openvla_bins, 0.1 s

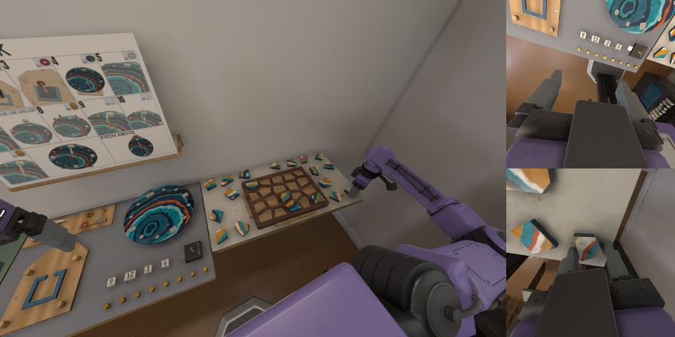R 450 102 748, 0 69 73, 75 -48 46, 47. L -388 152 294, 0 69 73, 90 -31 30, 94. Base. Camera 630, 0 -69 -72

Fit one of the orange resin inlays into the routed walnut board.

128 128 128 128 128 128 75 128 128 128 128 128 128 255 128 128 128
